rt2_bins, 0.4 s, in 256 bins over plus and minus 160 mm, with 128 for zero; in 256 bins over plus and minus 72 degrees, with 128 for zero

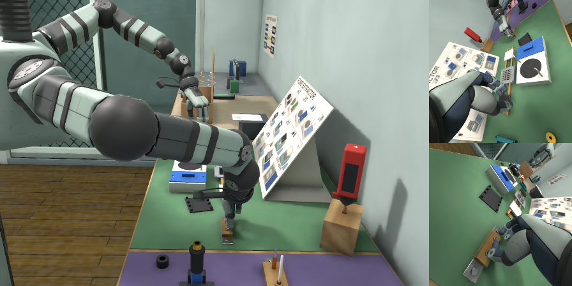R 410 -368 12, 0 0 -100, 50 87 0, 10, tips 14 24 91, 15 55 91, 5 36 62, -8 34 55. L 527 11 126, 0 0 -100, -20 98 0, 20, tips 12 -23 105, 20 -55 106, 5 -56 105, -9 -34 56. Base. Camera -9 -966 495, 49 79 -36, 85 -52 3

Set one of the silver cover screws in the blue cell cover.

0 128 128 128 128 128 128 252 128 131 128 128 123 128 128 128 128 128 128 128 128 128 128 128 128 128 191 128 128 128 128 128 128 128 128 128 128 128 128 128 128 128
